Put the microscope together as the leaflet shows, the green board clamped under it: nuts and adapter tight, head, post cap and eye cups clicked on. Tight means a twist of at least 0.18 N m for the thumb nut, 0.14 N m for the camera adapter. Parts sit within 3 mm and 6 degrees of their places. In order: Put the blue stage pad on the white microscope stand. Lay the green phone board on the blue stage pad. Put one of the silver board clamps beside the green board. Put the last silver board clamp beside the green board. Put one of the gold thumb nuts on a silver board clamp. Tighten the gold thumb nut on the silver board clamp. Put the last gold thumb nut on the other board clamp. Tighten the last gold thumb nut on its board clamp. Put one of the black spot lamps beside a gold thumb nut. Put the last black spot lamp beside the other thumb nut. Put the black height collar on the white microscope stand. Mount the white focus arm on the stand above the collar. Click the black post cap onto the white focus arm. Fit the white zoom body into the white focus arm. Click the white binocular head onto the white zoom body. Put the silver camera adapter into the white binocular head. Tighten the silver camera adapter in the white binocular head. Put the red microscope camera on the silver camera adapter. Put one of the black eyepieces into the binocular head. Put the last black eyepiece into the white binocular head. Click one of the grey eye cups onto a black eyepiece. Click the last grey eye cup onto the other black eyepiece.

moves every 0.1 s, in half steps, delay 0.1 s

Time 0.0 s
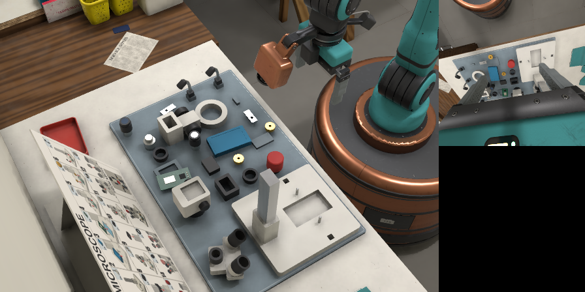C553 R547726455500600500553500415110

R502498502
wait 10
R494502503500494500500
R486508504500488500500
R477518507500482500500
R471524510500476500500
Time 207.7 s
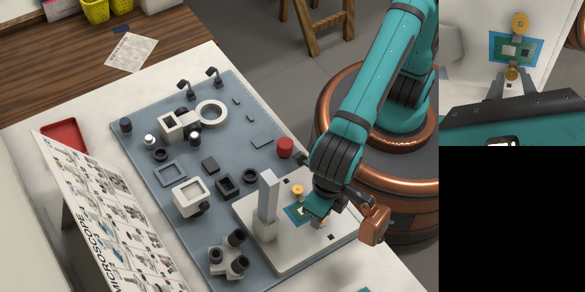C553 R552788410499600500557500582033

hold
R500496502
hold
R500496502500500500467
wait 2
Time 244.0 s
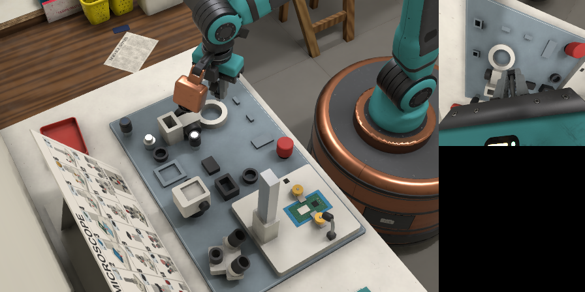C553 R497768484501600499590499456015

R552496437498456500500
R553494439498456500500
R555496439498456500500
R557498440496456499500
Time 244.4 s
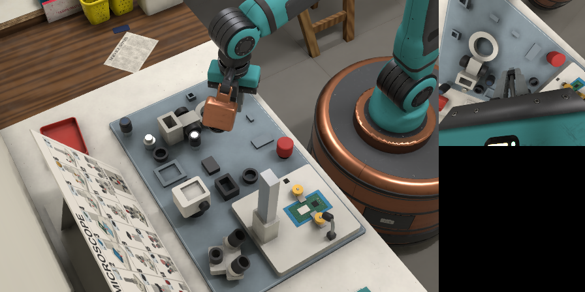C553 R506768473501600499598499482015

R559498440496458499500
R557494440496458501500
R557494440498456500500
R557494440498456500500
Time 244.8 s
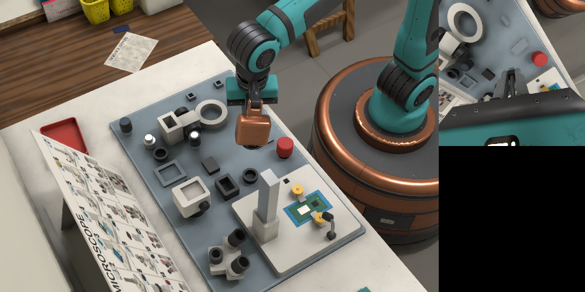C553 R516768462501600498600499508015

R557498438498456498500
R554498437496458501500
R555502439496458501500
R551504441498460500500
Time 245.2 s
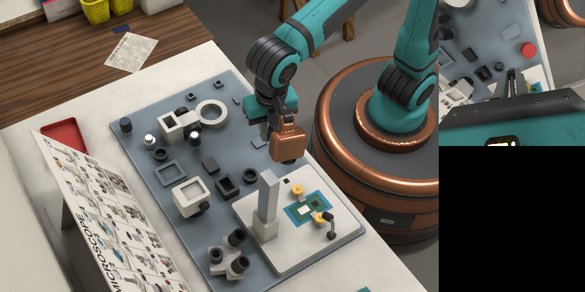C553 R525768451502600497594500535015

R545516446498468500500
R536528451498478500500
R527538460
R521542471
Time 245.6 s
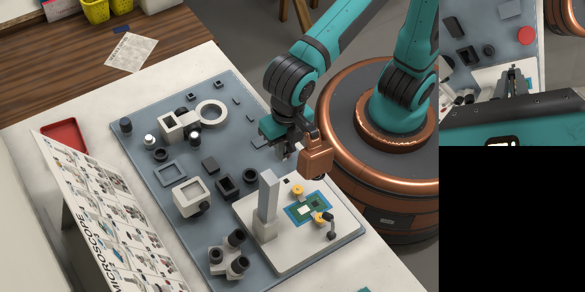C553 R533772441502600497586500551015

R514540482
R509540491
R503536496
R500536498
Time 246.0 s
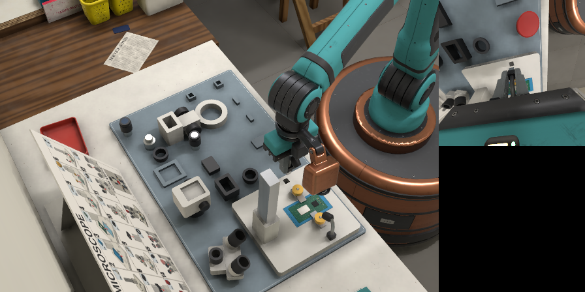C553 R535779438502600496586500552015

R500532500
R500528500
R500516502
hold
